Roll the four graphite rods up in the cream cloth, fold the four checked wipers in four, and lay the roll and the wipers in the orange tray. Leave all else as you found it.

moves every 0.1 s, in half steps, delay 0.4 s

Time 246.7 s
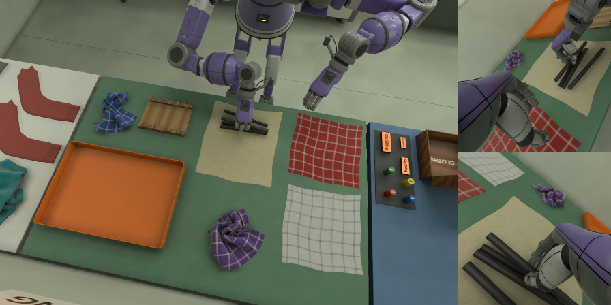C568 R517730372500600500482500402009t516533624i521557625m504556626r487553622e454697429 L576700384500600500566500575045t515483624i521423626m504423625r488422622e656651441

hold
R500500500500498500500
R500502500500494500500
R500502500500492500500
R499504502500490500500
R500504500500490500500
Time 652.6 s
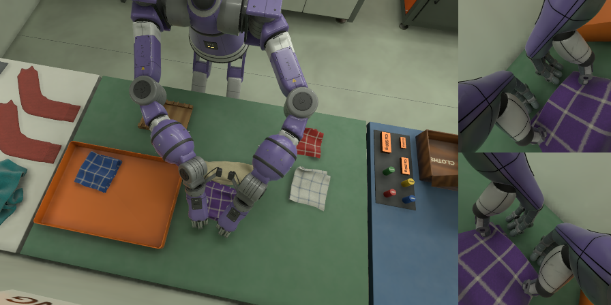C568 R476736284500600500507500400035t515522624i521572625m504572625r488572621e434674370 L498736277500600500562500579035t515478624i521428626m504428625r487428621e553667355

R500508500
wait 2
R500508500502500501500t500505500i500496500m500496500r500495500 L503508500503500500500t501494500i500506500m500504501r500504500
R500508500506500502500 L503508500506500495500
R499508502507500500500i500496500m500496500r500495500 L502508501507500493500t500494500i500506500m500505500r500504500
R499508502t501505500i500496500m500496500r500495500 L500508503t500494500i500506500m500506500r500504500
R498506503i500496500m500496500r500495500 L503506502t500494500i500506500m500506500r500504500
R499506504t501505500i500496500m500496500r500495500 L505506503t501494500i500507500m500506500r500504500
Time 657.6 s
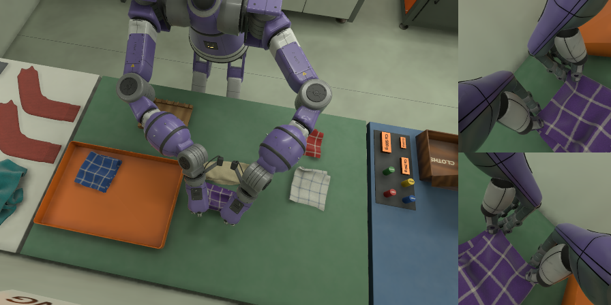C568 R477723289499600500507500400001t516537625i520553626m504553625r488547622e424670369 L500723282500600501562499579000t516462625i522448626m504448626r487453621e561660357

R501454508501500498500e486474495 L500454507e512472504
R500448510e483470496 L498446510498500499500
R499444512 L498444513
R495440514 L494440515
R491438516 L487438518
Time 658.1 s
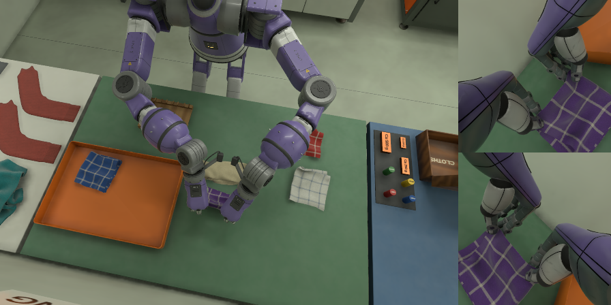C568 R477715290500600500507500400001t516537625i520553626m504553625r488547622e422666369 L500714283500600500562500579000t516462625i522448626m504448626r487453621e564656358

R479440520500498500500 L477440523500498500500
R470442523 L468442524
R460446526 L462446527
R458456529502498501500e448478515 L461456529502498501500
R458476529e450486516 L461474529
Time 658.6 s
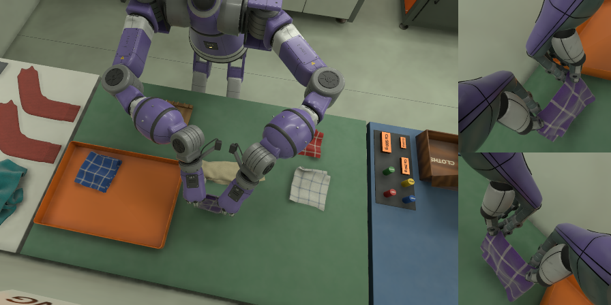C568 R475699294500600500507500400001t516537625i520553626m504553625r488547622e416659368 L497699288500600499561500579000t516462625i522448626m504448626r487453621e566649359

R458488529500498500500e451494517 L459488530500498500500e487482494
R458498529501498498500 L458498532
R455498530 L455498532500498500500
R454500531502496501500 L454500534
R453498533 L454498534500496500500
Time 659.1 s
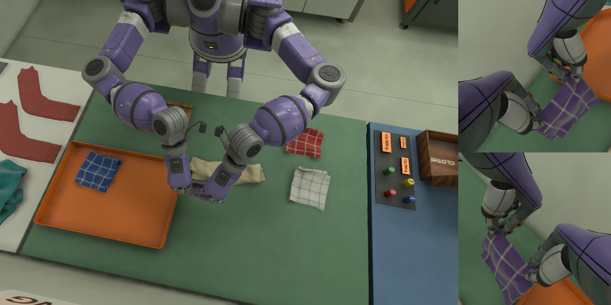C568 R464690302500600500509500400001t516537625i520553626m504553625r488547622e403655372 L487690295500600500560500580000t516462625i522448626m504448626r487453621e564644357

R450498533500496500500 L450498536
R446500535 L448500537
R446500535503496500500 L446500538500498500500e465488488
R446500535 L446500538500496500500
R446498535500496500500 L448500539500496500500
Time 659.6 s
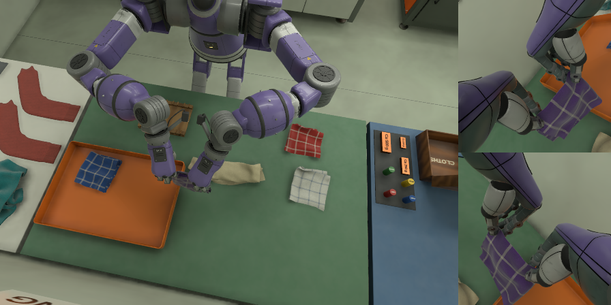C568 R451689311500600499512499401001t516537625i520553626m504553625r488547622e390657379 L473689305500600499558501582000t516462625i522448626m504448626r487453621e558642355

R442502538 L444502542
R442500538500496500500 L444498539500498500500
R442500538e456496550 L444500539502496501500
R445500537502498501500e457492551 L445500540e451490490
R445500537502498501500e461492553 L445500540500498500500e449486493
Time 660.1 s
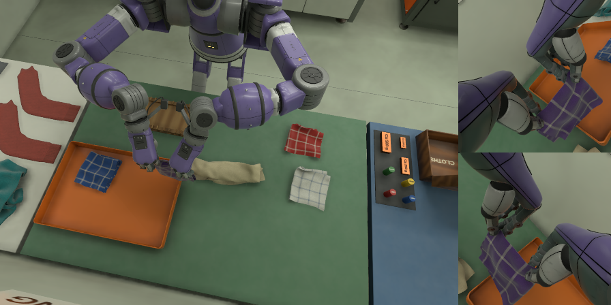C568 R438689319500600500514500401001t516537625i520553626m504553625r488547622e377658390 L461689314500600499556501583000t516462625i522448626m504448626r487453621e549640352

R443498536 L444498539
R440498536501498498500 L442500538500498500500
R443500536 L446502535
R444500534 L445500537
R447502534 L448502537
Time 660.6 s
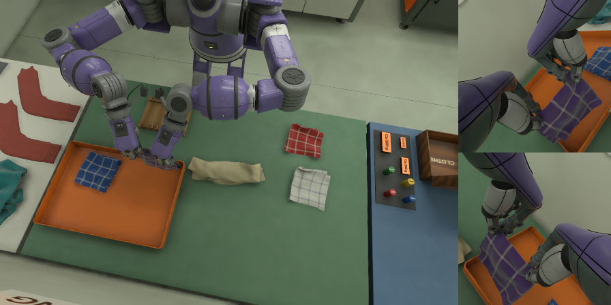C568 R423689329500600500516500401000t516537625i520553626m504553625r488547622e366657404 L446689325500600500554501584000t516462625i522448626m504448626r487453621e535638350

R447504534 L447504534e446492504
R446510535 L447510534
R447514534 L448512532
R452516530 L452516530
R458514525 L458516525
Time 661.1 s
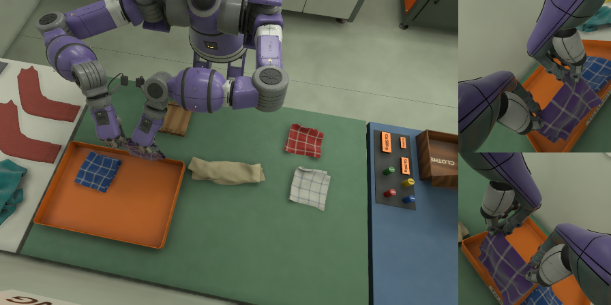C568 R408690339500600500517500401000t516537625i520553626m504553625r488547622e358656420 L430690335500600500553500585000t516462625i522448626m504448626r487453621e521638349

R466514520 L466514520
R471512517 L473512518
R479508512 L481508513
R484506509 L486506510
R492504504 L492502504
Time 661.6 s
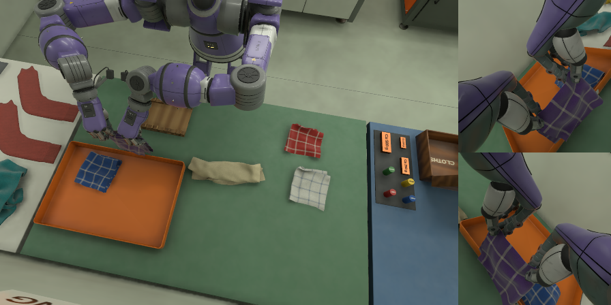C568 R397693346500600500517500401000t516537625i520553626m504553625r488547622e355655434 L420693341500600500553500585000t516462625i522448626m504448626r487453621e509640351

hold
L500500500
hold
hold
hold
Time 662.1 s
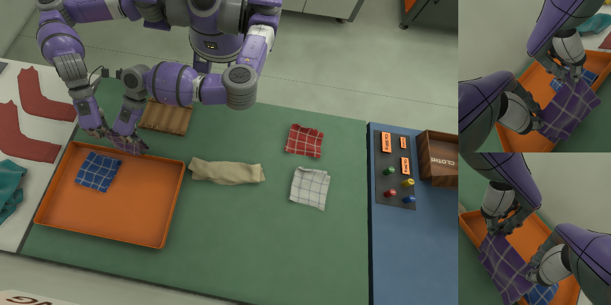C568 R394695347500600500517500401000t516537625i520553626m504553625r488547622e355654437 L417695343500600500553500585000t516462625i522448626m504448626r487453621e505641352

hold
hold
hold
R500500507 L501502506
R502504514 L504504512
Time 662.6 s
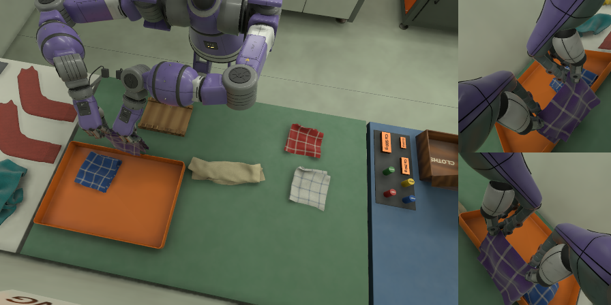C568 R394695347500600500517500401000t516537625i520553626m504553625r488547622e355654437 L417695343500600500553500585000t516462625i522448626m504448626r487453621e505641352

R503508519 L505508518
R505512521 L505512521e497500500
R503516517 L503518517e497502500
R502522511 L502522511e497504500
R498528499 L500528500
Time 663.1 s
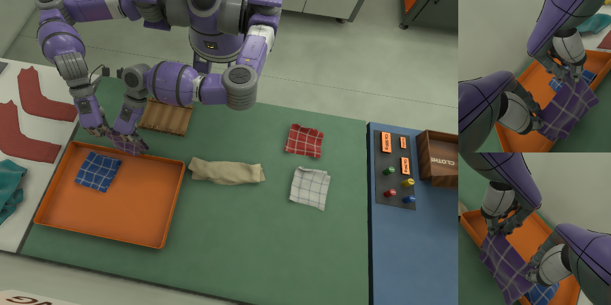C568 R394696350500600500517500401000t516537625i520553626m504553625r488547622e355654439 L417696346500600500553500585000t516462625i522448626m504448626r487453621e505641352

R498530489 L498530489
R495524479 L498524479
R494516474 L497516473
R495512469 L495510469
R494510467 L494510467
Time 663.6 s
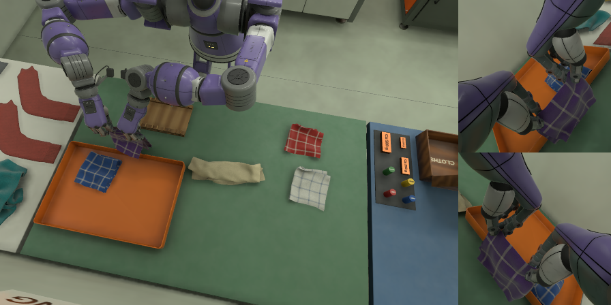C568 R395702351500600501517501401000t516537625i520553626m504553625r488547622e355654441 L417702347500600500553500585000t516462625i522448626m504448626r487453621e505643352

R493512468 L494512467
R493514471 L495514469
R493518471 L493516471
R495518472 L495518472
R494520474e504502476 L495520472
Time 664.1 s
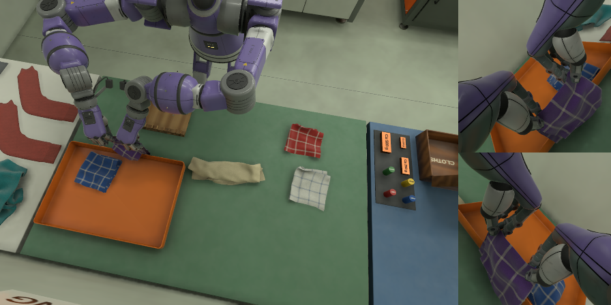C568 R393705343501600501517501401000t516537625i520553626m504553625r488547622e355658434 L416705339500600500553500585000t516462625i522448626m504448626r487453621e505646352

R496520475e505504479 L496520475e497534500
R496520475e505508479 L494522477e499544502
R494524477 L494524477e498548503
R496526478 L496526478e497546505
R496526478 L498526479e495544507
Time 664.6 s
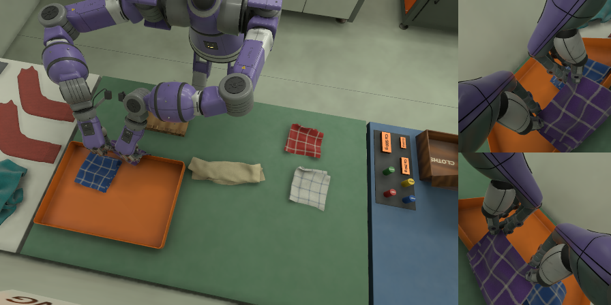C568 R392710336500600501517501401000t516537625i520553626m504553625r488547622e357660428 L415710332500600500553500585000t516462625i522448626m504448626r487453621e503651352

R495526479 L498526479
R497526481 L497528481
R495526482 L497528481
R497528481 L498526479
R495528479 L495526479
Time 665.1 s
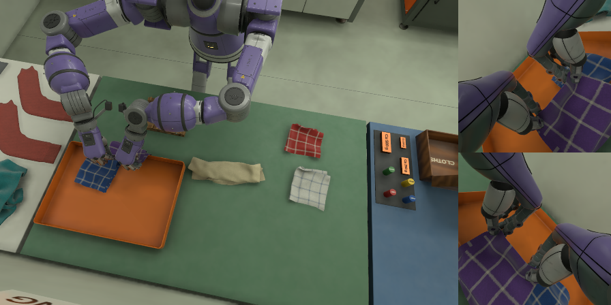C568 R391717330500600501517501401000t516537625i520553626m504553625r488547622e358663423 L413717326500600500553500585000t516462625i522448626m504448626r487453621e502662353

R497528481 L497528481
R495526482 L497526481
R497526481 L498526479
R494524477 L496524478
R496522475 L494522477
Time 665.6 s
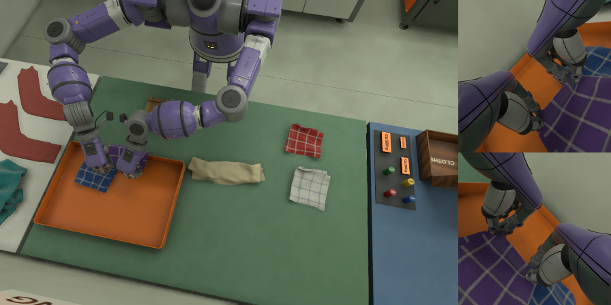C568 R390724325500600501517501401000t516537625i520553626m504553625r488547622e360666419 L412724320500600500553500585000t516462625i522448626m504448626r487453621e500666355

R494520474 L495520472
R495518472 L495518472
R493514471 L495514469
R493510471 L495510469
R495506472 L494506474
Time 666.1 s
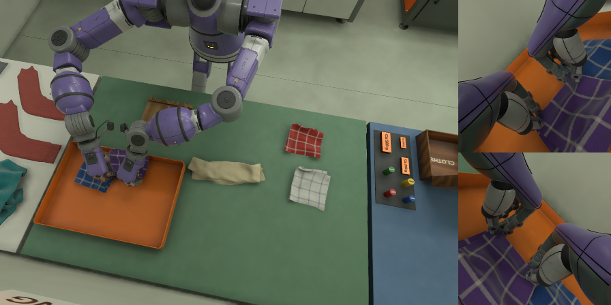C568 R388730319501600501517501401000t516537625i520553626m504553625r488547622e363669413 L411730314500600500553500585000t516462625i522448626m504448626r487453621e496669357

R496504475 L496506478
R495502482 L498502482
R498502486 L498500486
L499500492
hold
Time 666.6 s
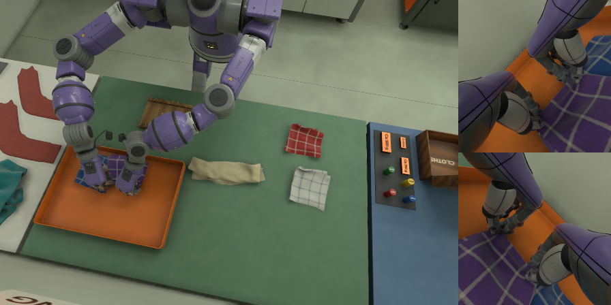C568 R387732312501600501517501401001t516537625i520553626m504553625r488547622e367672407 L410732308500600500553500585000t516462625i522448626m504448626r487453621e490670361

hold
hold
hold
hold
R497500500
hold
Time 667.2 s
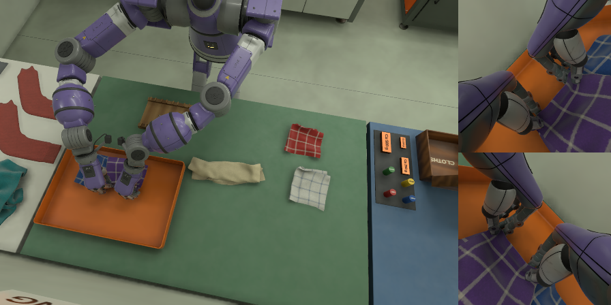C568 R387733310500600500517500401001t516537625i520553626m504553625r488547622e368672406 L410732306500600500553500585000t516462625i522448626m504448626r487453621e488670362

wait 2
R498500499t500513496i500492497m501498499r500502500 Lt500488496i498508497m500503498r500498500
R500498497t500503498i501501499m500504500r499508500 L500498497t500497498i499499499m500496499r500492501
R499498494t499493499i501511499m500512500r499518500 L499498494t499508499i499488500m500488499r499480502
R499498494t499489500i500510499m500513500r500515500 L499496494t499512500i499485500m500488499r500484501
R501498496t499488500i500513500m500510500r501508499 Li499487499m500489500r501492499
R501496496t500494500i500507500r501506500 L500498497i500494499r501495499
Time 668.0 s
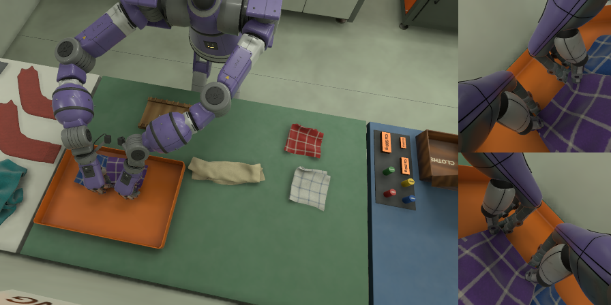C568 R386733310500600500517500401001t516538625i521553626m504554625r487549622e368672406 L410732306500600500553500585001t516462625i522447626m504446626r487451622e488670362

Rm500501500 L498498496
R500498497 L498498496
R500498497 L499498494
R499498494 L501496496
R499498494 L500496497m500501500
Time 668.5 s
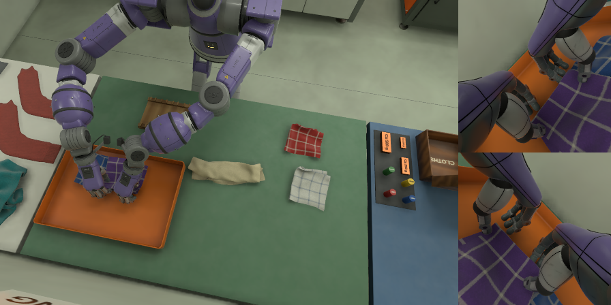C568 R386732309500600500517500401026t515526624i521567625m504568625r488566621e369672405 L409732305500600500553500585027t515474625i521432625m504432625r488433622e487670362

R500496497 L500496497
R500490500 L500490497
R499482502 L500482500
R499472504 L502472504
R500464507 L507464505
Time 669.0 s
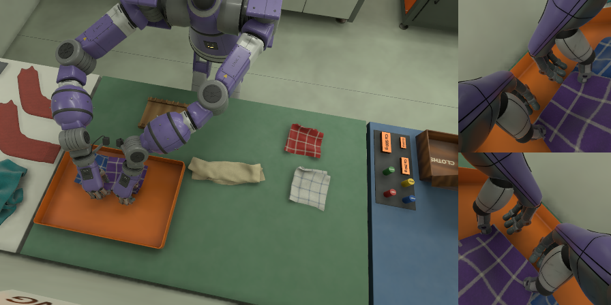C568 R386731308500600500517500401026t515526624i521567625m504567625r488567622e369672404 L409731304500600500553500585027t515474625i521432625m504433625r488432622e486669363

R499456512 L513458509e534472472
R499458516e484476516 L514458515e536474474
R498472513 L512470511
R499488504 L504488505
R500500500
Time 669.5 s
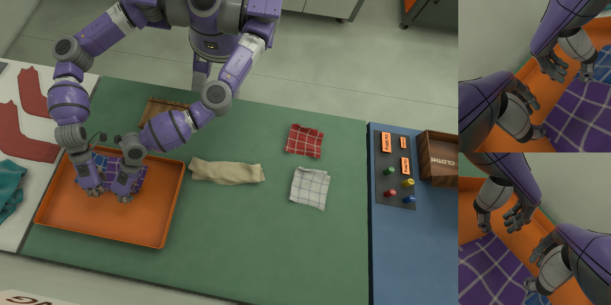C568 R386723310500600500517500401026t515526624i521567625m504567625r488567622e367669406 L411722305500600499553501585027t515474625i521432625m504433625r488432622e491665359

hold
hold
hold
hold
hold
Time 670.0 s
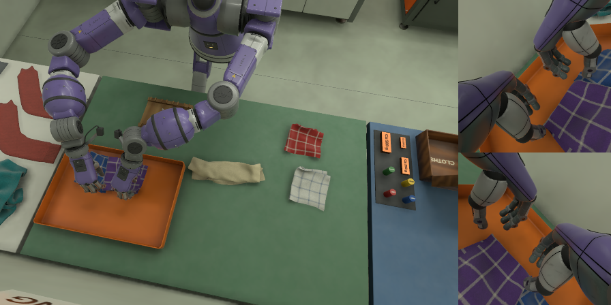C568 R386720311500600500517500401026t515526624i521567625m504567625r488567622e366666407 L412720306500600500553500585027t515474625i521432625m504433625r488432622e494663357

L497500500
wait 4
B498503500
B497507500
B495512500
B493515500
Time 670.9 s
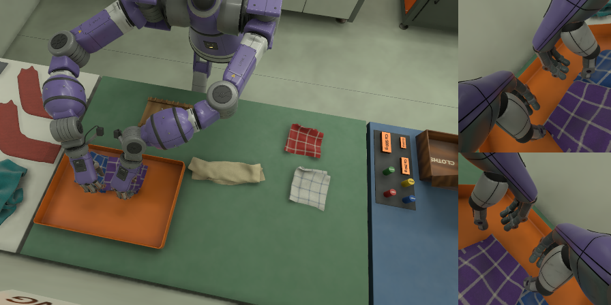C568 R386720311500600500517500401026t515526624i521567625m504567625r488567622e366666407 L411720306500600500553500585027t515474625i521432625m504433625r488432622e494663357

L503500500 B491519500
B490522500
B488525500
B487528500
B485532500
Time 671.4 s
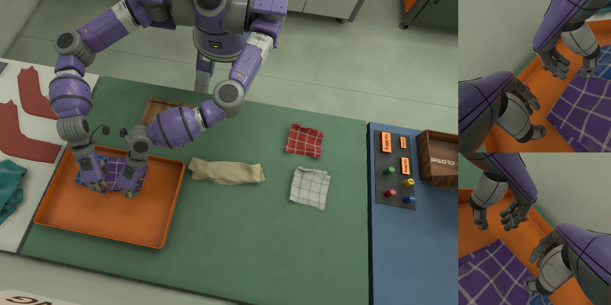C568 R392720313500600500517500401026t515526624i521567625m504567625r488567622e372666409 L418720308500600500553500585027t515474625i521432625m504433625r488432622e501663359

B485534499
B484535499
B483537500
B482539500
B481540500
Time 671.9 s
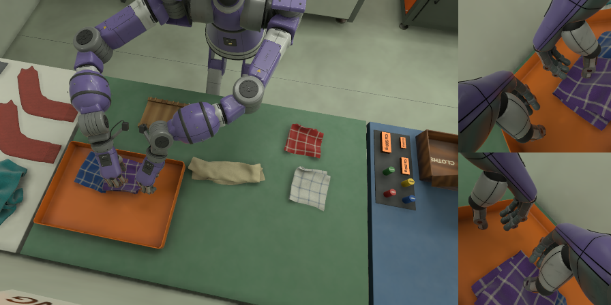C568 R410720317500600500517500401026t515526624i521567625m504567625r488567622e388666413 L436720312500600500553500585027t515474625i521432625m504433625r488432622e517663363

B481541500
B481541500
B482540500
B482539500
B482538500
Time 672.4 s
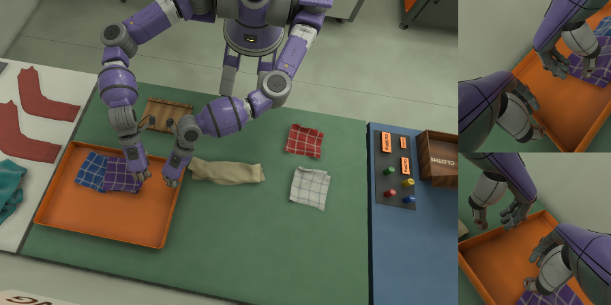C568 R430720322500600500517500401026t515526624i521567625m504567625r488567622e410666418 L456720317500600500553500585027t515474625i521432625m504433625r488432622e538664368

B483537499
B484536499
B484534500
B486531500
B487528500
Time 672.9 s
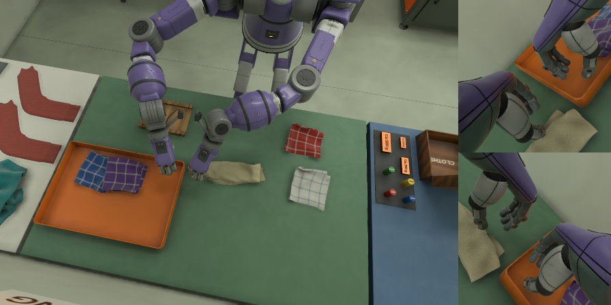C568 R452720328500600500517500401026t515526624i521567625m504567625r488567622e432666424 L477720323500600500553500585027t515474625i521432625m504433625r488432622e560664373

B488525500
B490522500
B492519500
B493515500
B494511500
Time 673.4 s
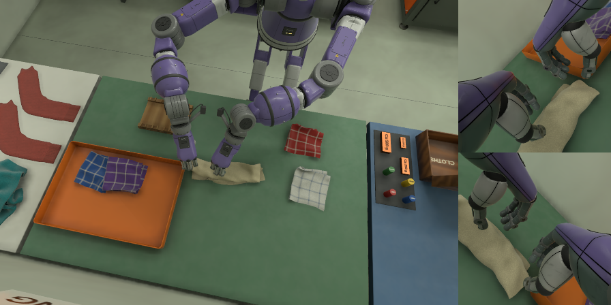C568 R470720332500600500517500401026t515526624i521567625m504567625r488567622e449666428 L496720327500600500553500585027t515474625i521432625m504433625r488432622e577664378

B496508500
hold
hold
hold
hold
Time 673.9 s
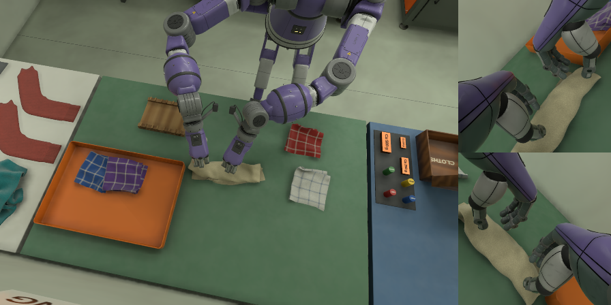C568 R477720334500600500517500401026t515526624i521567625m504567625r488567622e457666430 L502720329500600500553501585027t515474625i521432625m504433625r488432622e585664380

hold
hold
hold
hold
R515496503t500496500i500504500m500505500r500505500 L515496503t500504500i500496500m500495500r500495500
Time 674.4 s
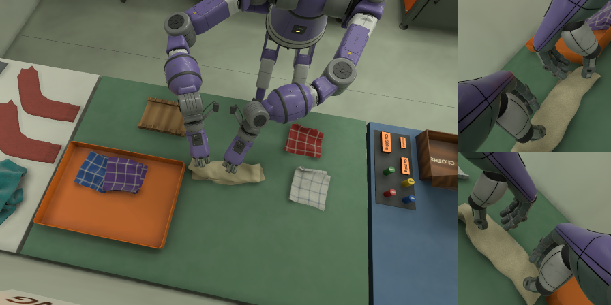C568 R476720334500600500517500401026t515526624i521567625m504567625r488567622e457666430 L502720329500600500553500585027t515474625i521432625m504433625r488432622e585663380

R533492506t500494500i500506500m500506500r500506500 L533494506t500505500i500494500m500494500r500494500
R552490509 L553490508
R569488514 L569488514
R586486521 L586484521
R599484525 L599484525e613488479
R605484532 L606486530e617486486
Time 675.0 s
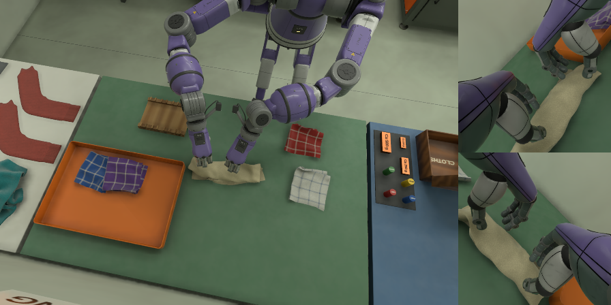C568 R481719335500600500517500401035t515522624i521572625m504572625r488572622e457666430 L507719330500600499553501585035t514478625i521428625m504428625r488427622e593663376

R605486534 L605488534e611488495
R601490537500498500500 L601492537e604494504
R603492538 L602492539e604492512
R601494541 L599494543
R597498543e526508467 L596496545
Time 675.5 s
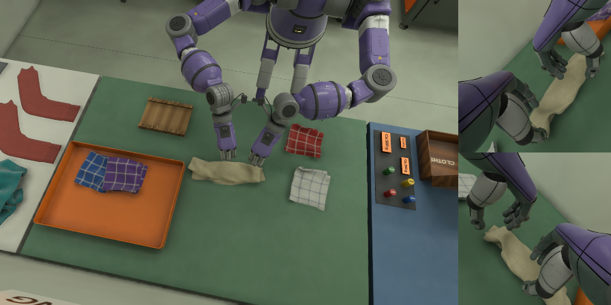C568 R507715342500600500517500401038t515520624i521573625m504573625r488573622e459667427 L533715337499600499553501585038t514479625i521426625m504427625r488426622e621661372

R593498545 L593498545
R593500548 L593502548
R594504554 L593506553
R593506555 L591506559
R590508560 L589508562e584492558
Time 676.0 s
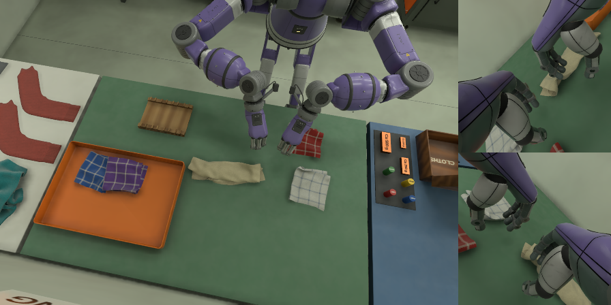C568 R531714352500600500517500402038t515520624i521573625m504573625r488573622e465669419 L556713347499600499553501585038t514479625i521426625m504427625r488426622e648660377

R587512563 L585512564e580490563
R578512559 L575512557
R565510550e552518471 L562512551
R545508536e539510479 L542508537
R532508527 L531508526
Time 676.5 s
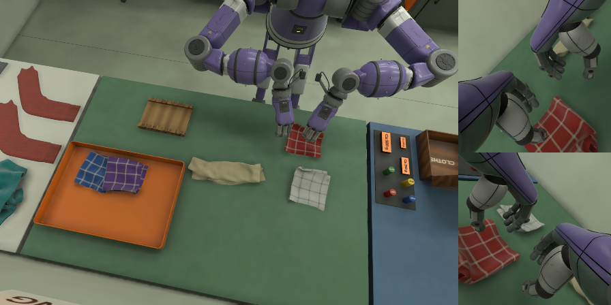C568 R557715368500600500517500402038t515520624i521573625m504573625r488573622e478676409 L581715363499600499553501585038t514479625i521426625m504427625r488426622e671659391

R516504516 L515506513
hold
L500500500
hold
hold
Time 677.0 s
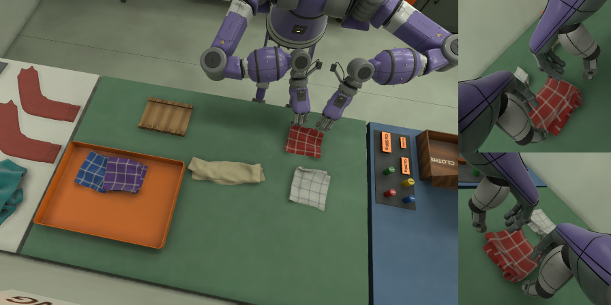C568 R568717377500600500518500402038t515520624i521573625m504573625r488573622e488680404 L592717372500600499553501585038t514479625i521426625m504427625r488426622e681659402

hold
R500506497t500494500i500505500m500506500r500506500 L498506499t501505500i500496500m500495500r500495500
R499512494497500500500t500493500i500507500m500507500r500507500 L495512497498498499500t501508500i500493500m500493500r500493500
R497520490 L495518494497498500500
R497526490494500501500 L493524493494500501500m500497500
R497534490494500501500 L492534490
R497538490 L491540491497500500500
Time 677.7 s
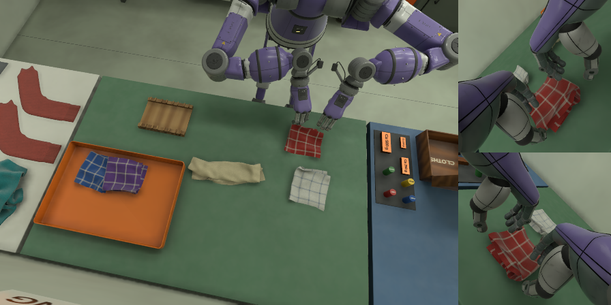C568 R568718377500600500518500402047t515516624i521577625m504578625r488578622e488680404 L592718372500600499553501585046t515483625i521423625m504423625r488422622e680660402

R499542492497500500500 L495542494497500500500
R499542494e499514509 L495540497
R500538500e500512507 L496538499
R500530500e500510507 L497532500
R500524500 L500524500
